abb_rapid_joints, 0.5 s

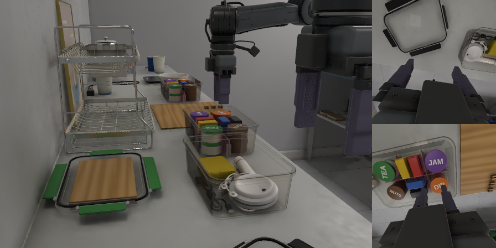R joints 0 2 -8 89 -66 -88 74, 376 -139 116, 0 0 -100, -2 -100 0, 35. L joints 3 3 20 98 8 -102 -29, 419 409 197, 0 0 -100, 0 -100 0, 94. Torso joints 758. Base. Camera 674 758 324, -20 -93 -29, -98 21 0
T_ROB_R: MoveAbsJ [0.3,1.5,-7.5,89.1,-65.6,-88.1,74.1], vmax, fine, tool0;
T_ROB_R: g_MoveTo 35.1;
T_ROB_L: MoveAbsJ [2.8,2.8,20.4,97.9,8.5,-101.6,-28.8], vmax, fine, tool0;
T_ROB_L: g_MoveTo 94.0;
Set_torso [757.5];
Set_base [0.0,0.0,0.0];

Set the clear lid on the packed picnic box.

T_ROB_R: MoveAbsJ [2.7,1.7,2.2,86.7,-69.0,-88.4,67.7], vmax, fine, tool0;
T_ROB_R: g_MoveTo 30.4;
T_ROB_L: MoveAbsJ [2.8,2.9,20.3,97.9,8.5,-101.6,-28.8], vmax, fine, tool0;
